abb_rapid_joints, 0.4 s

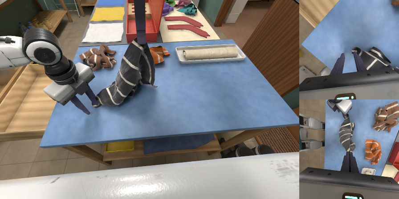R joints 110 7 -84 66 105 -105 -28, 491 -13 1054, 0 0 -100, 100 1 0, 2. L joints 93 50 -98 115 89 -83 122, 408 204 834, 0 0 -100, 83 -55 0, 36. Torso joints 295. Base. Head -5 56. Camera 141 -6 1252, 56 -5 -83, -9 -100 0
T_ROB_R: MoveAbsJ [110.2,7.1,-84.3,66.5,105.4,-105.0,-27.9], vmax, fine, tool0;
T_ROB_R: g_MoveTo 1.8;
T_ROB_L: MoveAbsJ [92.7,50.1,-98.4,115.3,88.6,-83.4,121.8], vmax, fine, tool0;
T_ROB_L: g_MoveTo 36.2;
Set_torso [295.2];
Set_base [0.0,0.0,0.0];
Set_head [-5.0,56.0];

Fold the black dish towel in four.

T_ROB_R: MoveAbsJ [110.7,7.4,-83.7,66.7,105.8,-105.6,-27.6], vmax, fine, tool0;
T_ROB_R: g_MoveTo 0.7;
T_ROB_L: MoveAbsJ [94.3,53.5,-97.0,117.3,90.6,-85.3,112.7], vmax, fine, tool0;
T_ROB_L: g_MoveTo 36.1;
